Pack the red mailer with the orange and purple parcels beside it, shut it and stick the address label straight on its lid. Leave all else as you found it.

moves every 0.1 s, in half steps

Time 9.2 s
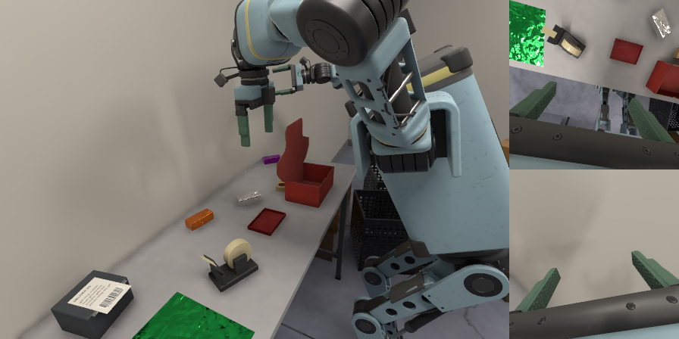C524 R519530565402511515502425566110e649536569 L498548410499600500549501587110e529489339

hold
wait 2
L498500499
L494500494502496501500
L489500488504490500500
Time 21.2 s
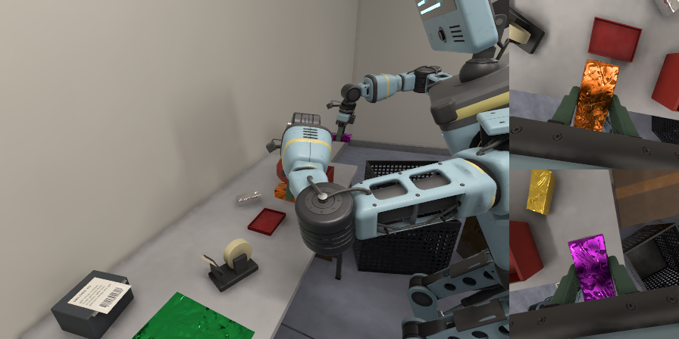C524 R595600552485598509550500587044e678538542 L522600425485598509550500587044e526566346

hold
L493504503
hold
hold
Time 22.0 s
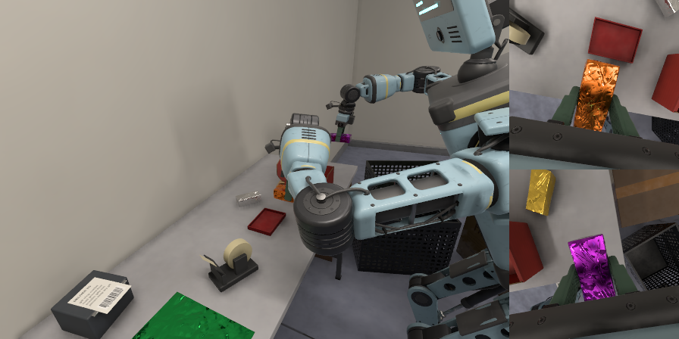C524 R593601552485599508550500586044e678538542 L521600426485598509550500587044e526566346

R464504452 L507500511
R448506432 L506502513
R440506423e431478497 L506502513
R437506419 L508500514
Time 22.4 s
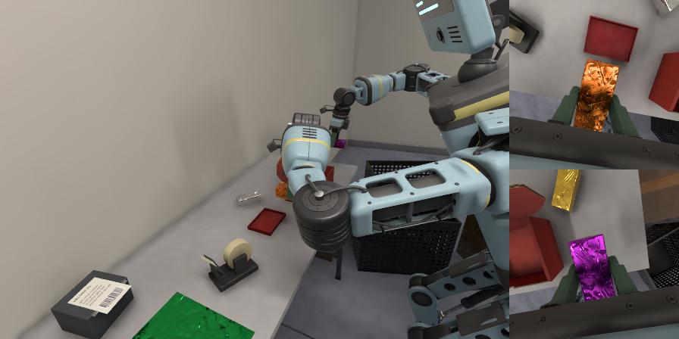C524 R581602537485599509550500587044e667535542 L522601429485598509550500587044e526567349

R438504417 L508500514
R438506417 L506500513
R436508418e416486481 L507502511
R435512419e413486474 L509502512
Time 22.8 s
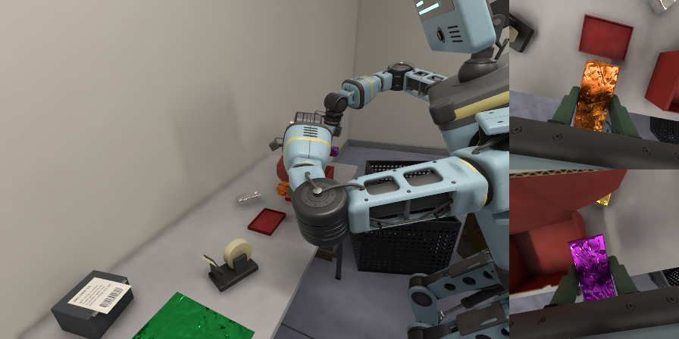C524 R567604518485599508550500587044e649532539 L524601432485598509550500587044e526567352

R434516424 L508502514
R439538439 L506500513e499492513
R443558455 L506498513e498484511
R464582475 L509500512e498484511
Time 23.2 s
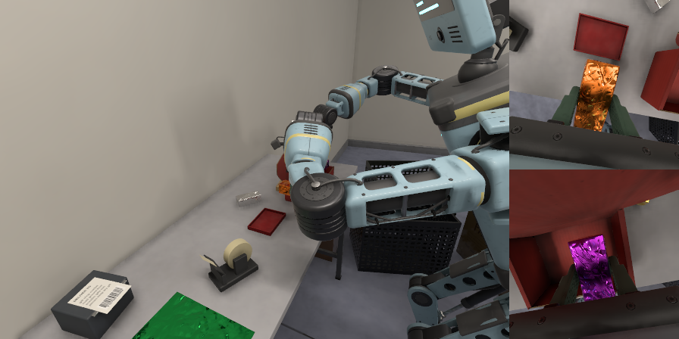C524 R554614506485599508550500587044e630534532 L525601434485598509550500587044e526565355

R486596492 L509502512e498488511
R499592502 L506500513e500492512
R502578501 L507500511
R502556501 L507502511
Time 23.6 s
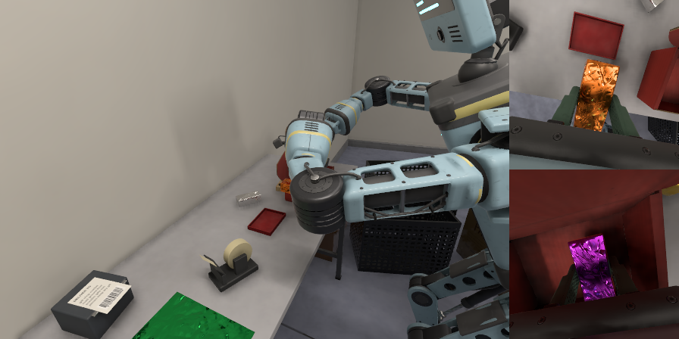C524 R554633505485599508550500587044e625544530 L527601437485598509550500587044e526564357

R502540501502500501513 L507502511
R500518500 L505500508
hold
hold
hold
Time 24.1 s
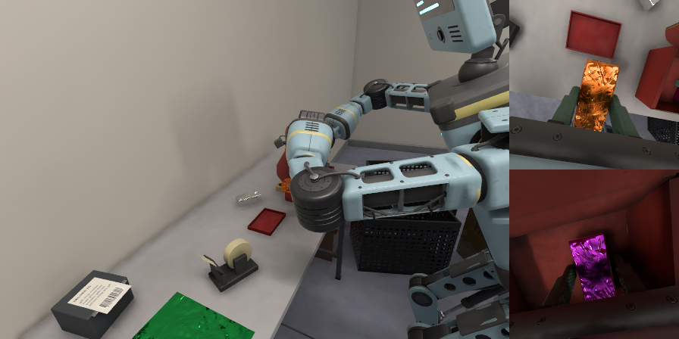C524 R554636505485598509550500587057e624547530 L528602439485598509550500587044e526564359

hold
hold
hold
L499498502
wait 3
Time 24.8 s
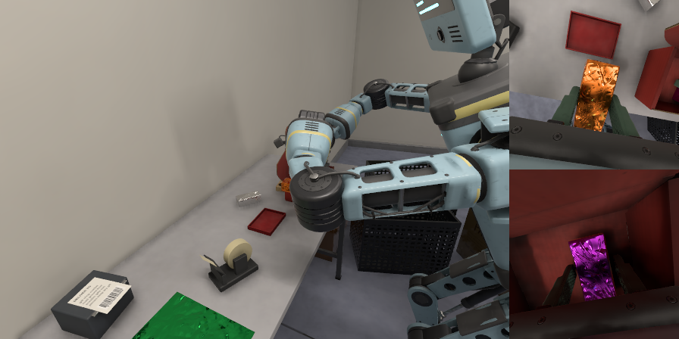C524 R554636505485598509550500587057e624547530 L528602439485598509550500587044e526564359

R500470500
R503438499 L501500506
R503412499e519448507 L513502529
R506402501498496499497e524444508 L523504557
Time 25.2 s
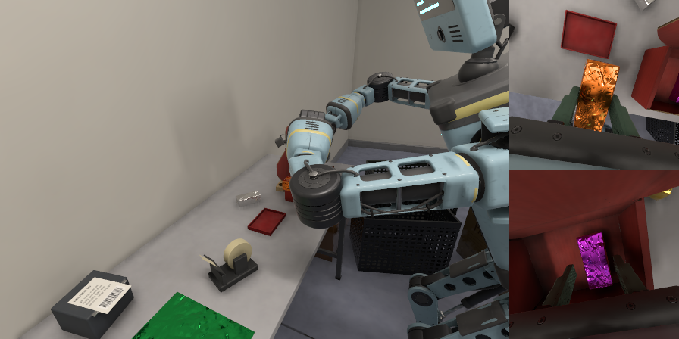C524 R554621505484598509550500587057e627541531 L529602443485598509550499587044e526564362

R514402511499484497500e532452513 L532504581
R527414521500468496497e544462516 L539504597
R533428530501456494500e552468518 L541504601
R540446534501448494497 L541504601
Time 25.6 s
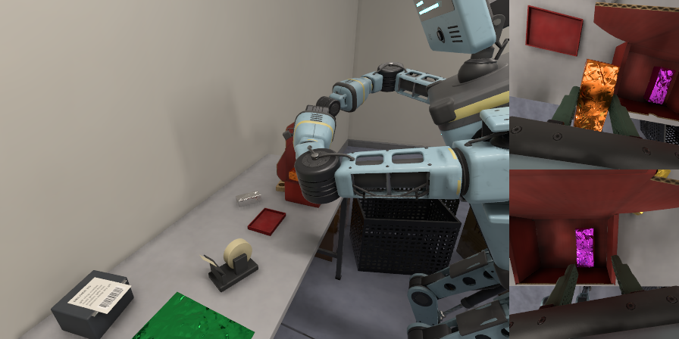C524 R560603510486599506525498597049e636531534 L538603464485599509550500587044e532563382

R541454537501446494500 L540506602
R538456538503444492497 L538512601
R531458538503444492500 L525530596e559490586
R521462539501444494497 L511554585
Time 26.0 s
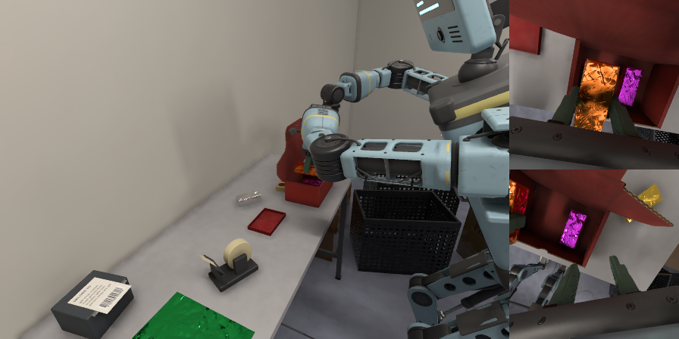C524 R568594519489599502482496598043e647530538 L545608486485599508550500587044e544562403

R511468540501444494500 L502580553
R503474537501446491497e499490497 L500598523
R497476536503446492500 L497598505
R492476535501444494497 L497586501
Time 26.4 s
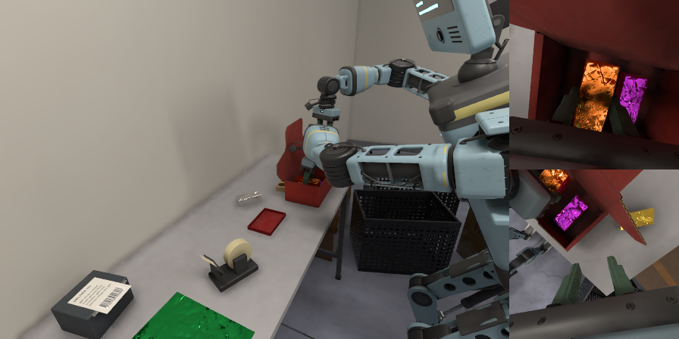C524 R569588527494600500444497583037e648529538 L545629491485599508550500587044e552570409

R493478538501444494500 L500564500
R487478539501446494497 L500542500500500500514
R467482538503452495500 L498520499
R443486535503460495500e431494474 L500506500
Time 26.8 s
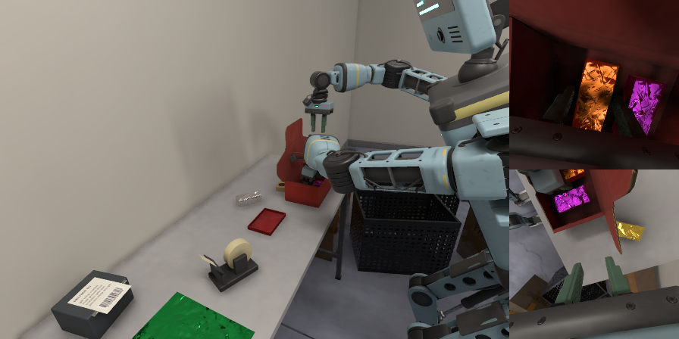C524 R563583536499600499417500555034e643529536 L545636491485599509550500587058e555574410

R434494527502478497500e427498469
R437502518e436504470
R464504508
R489500503502500501497
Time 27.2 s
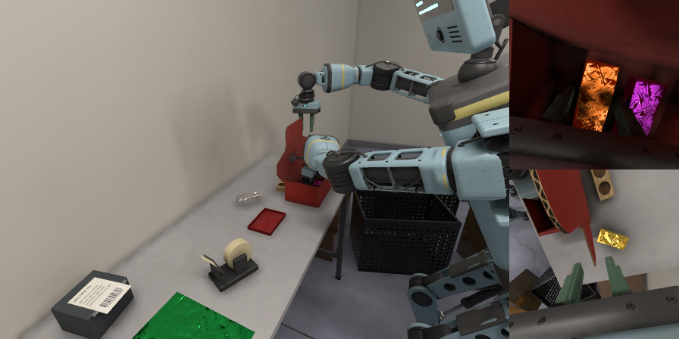C524 R553583539500600500413500550034e629529530 L545637491485599509550500587058e555574410

hold
hold
hold
hold
hold
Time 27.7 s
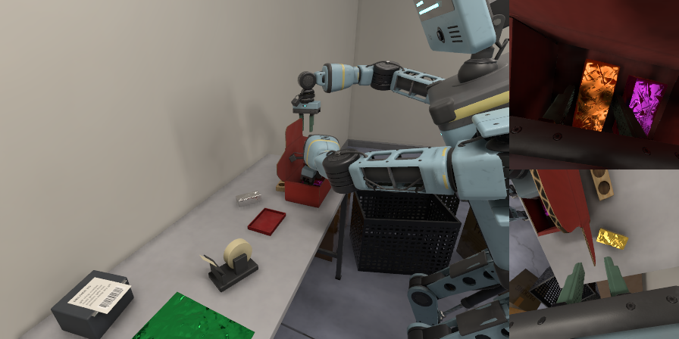C524 R553583539500600500413500550031e629529530 L545636491485599509550500587058e555574409

L501472498
L501442498
L503418499e479458496
L505408496500502500497e477452495
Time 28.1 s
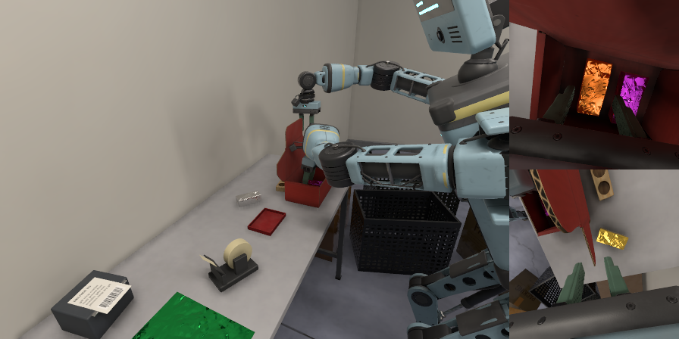C524 R553583539500600500413500550031e629529531 L545623491485598509550500587058e552569409

L501406484504512500500e464460475
L498414473511524502497e450470455
L492434460514536504500
L492456453518544504497
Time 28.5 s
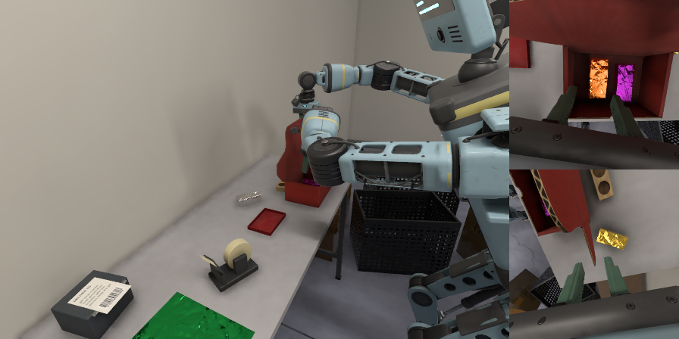C524 R553583539500600500413500550031e629529530 L544606484486597521567494574049e542563399

L491464450520548505500
L492466448518550504497
L488466450518548504500
L484470454518548504497
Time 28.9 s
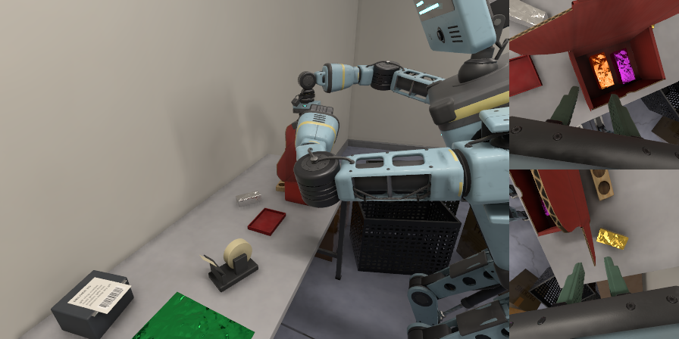C524 R553583539500600500413500550031e629529531 L542598473493592540590489543043e531564380

L476474459521548504500
L469478462521548504497e480504422
L463482465520548505500
L458482469520548505497
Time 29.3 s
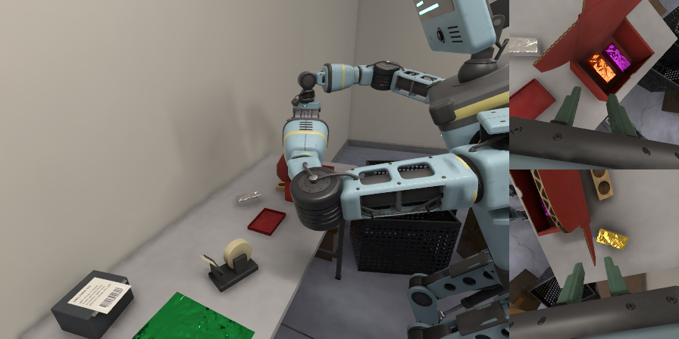C524 R553583539500600500413500550031e629529531 L535593464507584554599489505037e527566362

L456486468520548505500
L456488468520548505497
L455486470520548505500
L453486473520548505500
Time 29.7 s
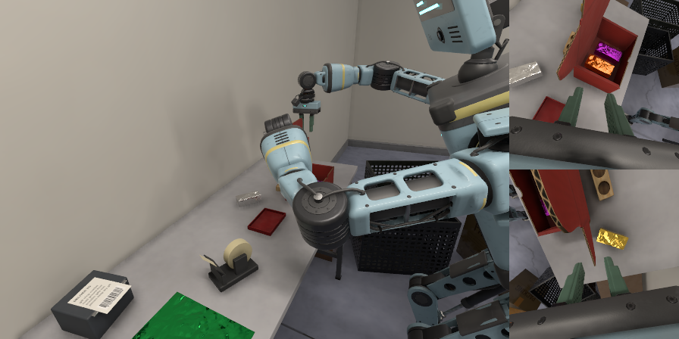C524 R553583539500600500413500550031e629529531 L525590457525576560595495468034e526569352

L444490496517542506500
L434494523514532504500
L442498540508518503500
L459502540502504501497
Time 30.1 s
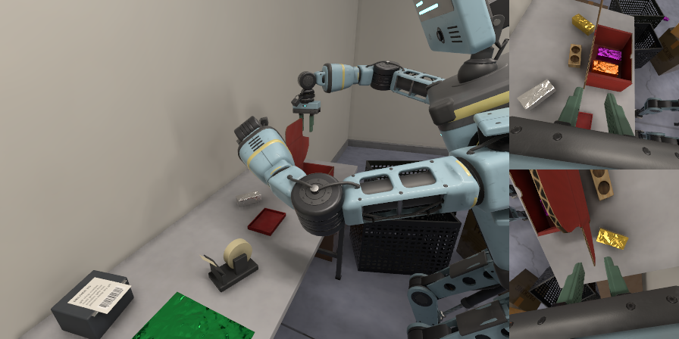C524 R553583539500600500413500550031e629529530 L512589462536571560586499449034e527569361

L477500526
hold
hold
hold
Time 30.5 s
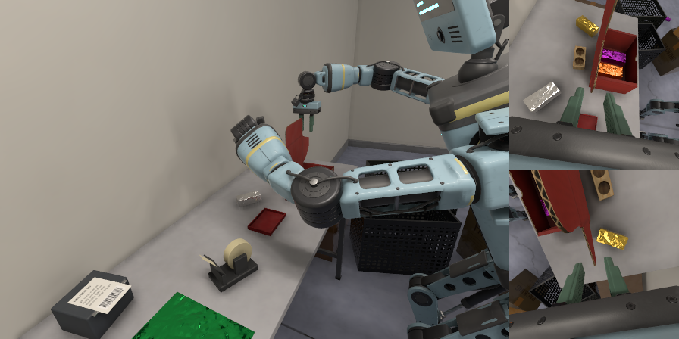C524 R553583539500600500413500550031e629529530 L510589464535572560587500450031e528567365

hold
hold
R500520496 L505522510
R501540491 L511542523e506512513
R500554496 L516548531
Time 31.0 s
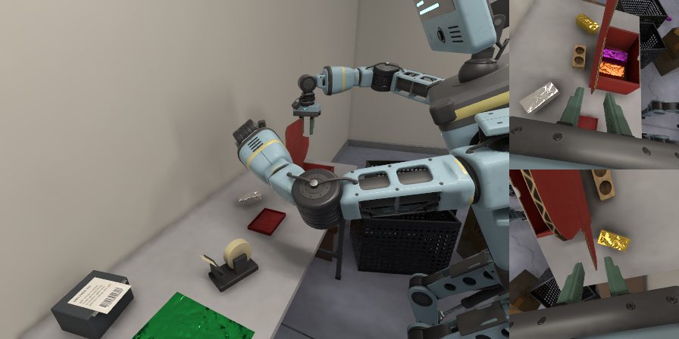C524 R553587538500600500413500550031e630531531 L512594466535572560587499450031e528569367

R500554500500500500478 L518540532500500500478
R501546498 L516534527
R501530498 L512522519
R500514500 L505510508
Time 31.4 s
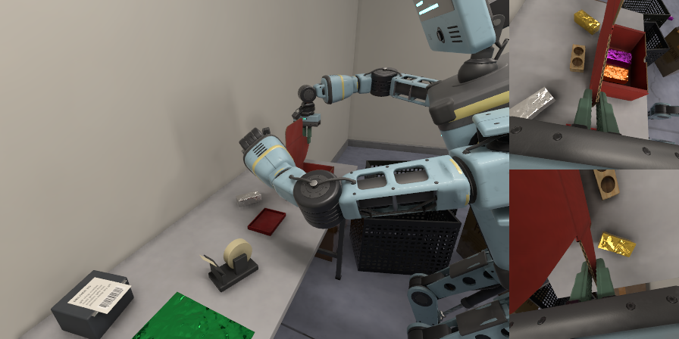C524 R553597538500600500413500550009e629536532 L515601472535572560587499450009e530572371

hold
L500500500
hold
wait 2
R500500500500500500497 L500500500500500500497
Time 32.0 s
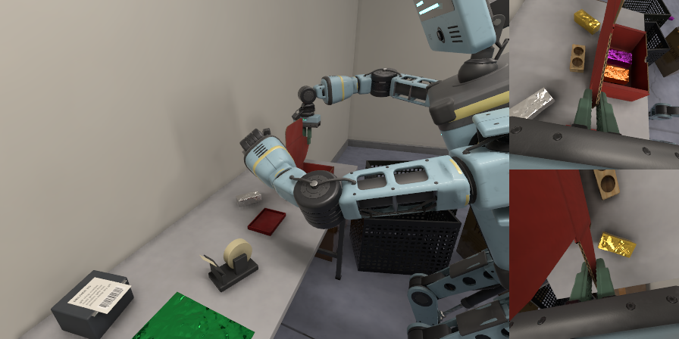C524 R553598538500600500413500550008e629536532 L515602472535572560587499450009e530572371

hold
R500500500500500500497 L500500500500500500497
hold
R504500498500508500500 L504500498500492500500
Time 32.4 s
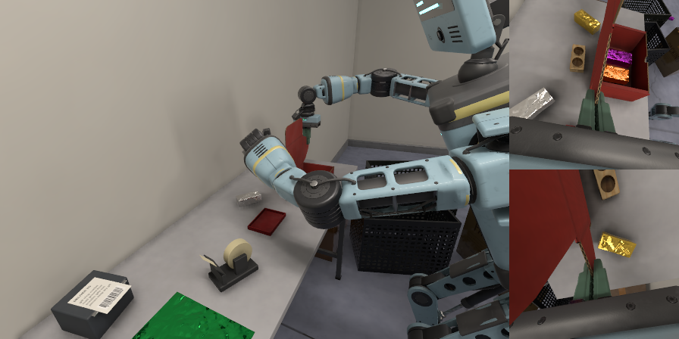C524 R553598538500600500414500550002e629536532 L515602472534572560587499451002e530572371

R509500494500522500506 L510500495500480500506
R515500488500536500500e515490507 L519500493499464502500
R519500484500550500500e518486509 L527502491497450501500
R519500477498560499500e517488506 L535504493498442499500e502528454
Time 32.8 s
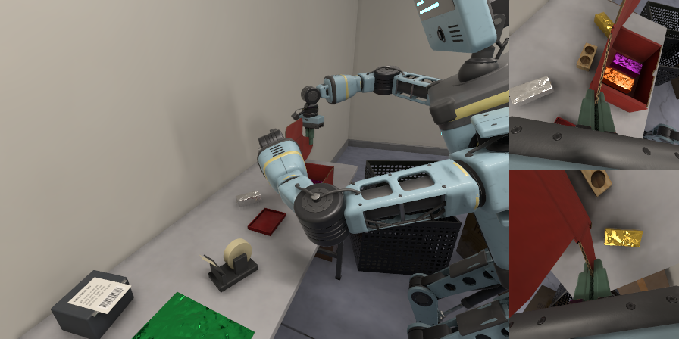C524 R556598535500600501433499575002e633534533 L519601471513572568598501480002e529574361

R518500476498562499500e514490504 L537504497498440499500e515550479
R515500472498562499500e512490503 L537504502498440499500e526564507
R512498470498566499500 L537504509499436497500e530558531
R508498468498570499500 L537506513499432497500e529542551
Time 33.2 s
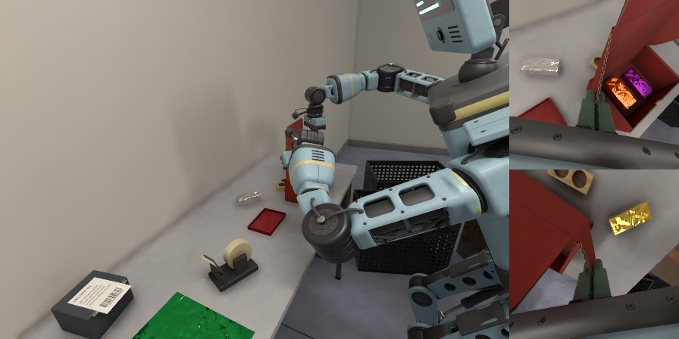C524 R560598529500600500477500597002e636532534 L527601471479572566595500530002e533586361

R503498464500570500500 L536506518498432499500
R499500464500570500500 L534506521498432499500
R495500466498566499500 L529504525498434499500
R491500469498560499500e485490491 L524504526500440500500
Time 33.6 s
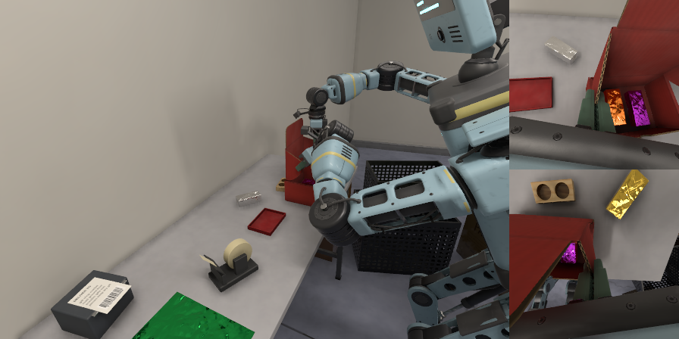C524 R559598522499600500529500596002e635530534 L534601475449572547568500573003e541590378

R493500474501550503500e493488493 L520506522503452502500
R498504477505538508500e506488499 L517510515506464506500
R507510481508522517500 L517518506509478515500
R514516485515508526500 L517524499513492525500
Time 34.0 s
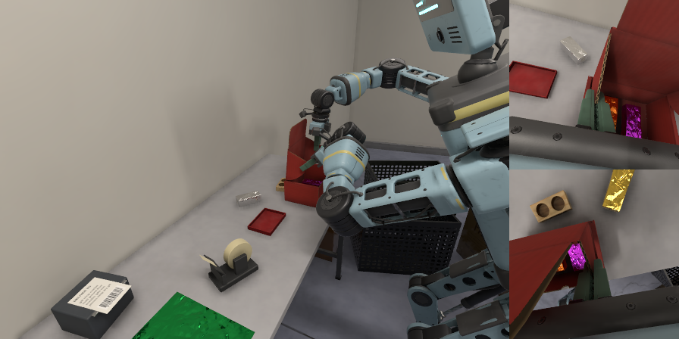C524 R560600517490599507552500586002e637528534 L538603477432563538548499588002e548592389

R520524487519500533500 L517532492518498532500e504526474
R521528485520498536500 L515534491520500536500e504524472
R517526487518500532500 L514532492518500532500e507522478
R514520490511500523527 L510526495511500523500
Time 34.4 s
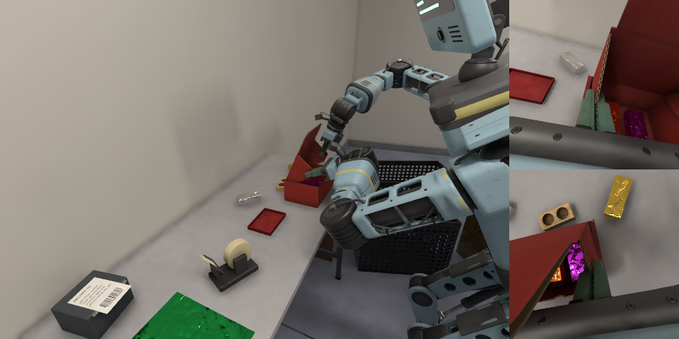C524 R564605515465591521552500585002e647529538 L541608475419537545548498588002e549598384

R507512493504498512500 L504518498504500512500
R502504497501498503500
hold
hold
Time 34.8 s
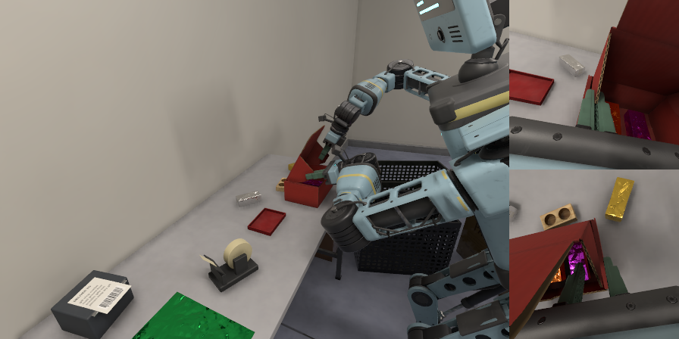C524 R565606514462590522551501586029e648530538 L542609475418533546548498587002e549599383

hold
hold
hold
R508474495500502500500
R518446494500504500500
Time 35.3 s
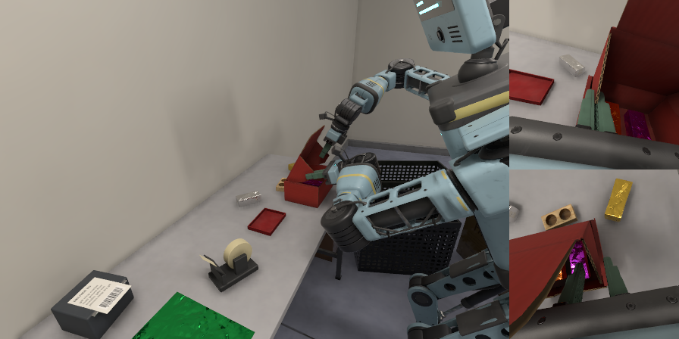C524 R566602513462590522552501585029e649529538 L542609475418533546548498587002e550599383

R534436509496504495500e544472501
R548440530493502489500e561488507
R554450553492498483500e570512513
R554462564489492479503
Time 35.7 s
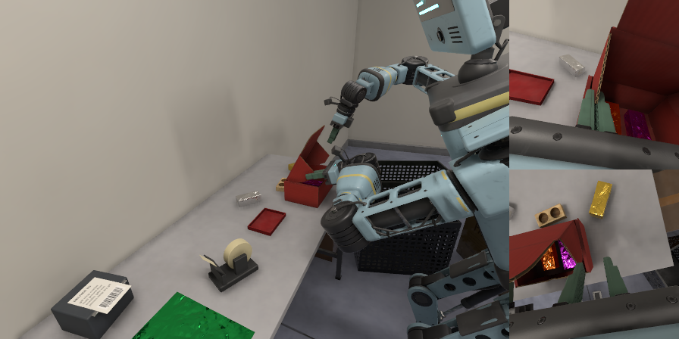C524 R577590521471594517552500586029e662527540 L542609475418533546548498587002e549599383

R533472553492476479500
R507478535499458483504
R487482520501450487500
R479486511502448489500
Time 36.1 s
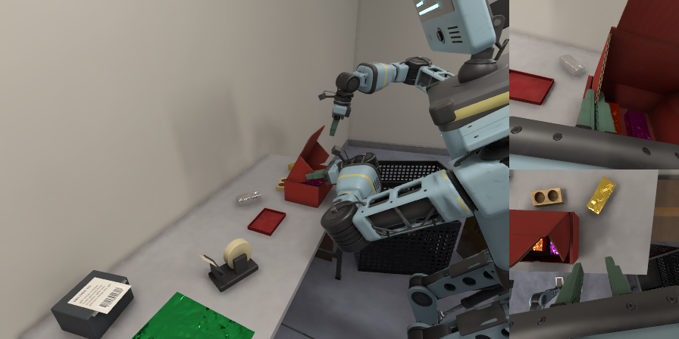C524 R578585528479597508523497597034e665528541 L542609475418533546548498587002e549599383

R477488507504448490500e470490495 L499504502
R476486509504448490503e466486493
R478486510504448490500e466490493
R479488508502448489500e466494493
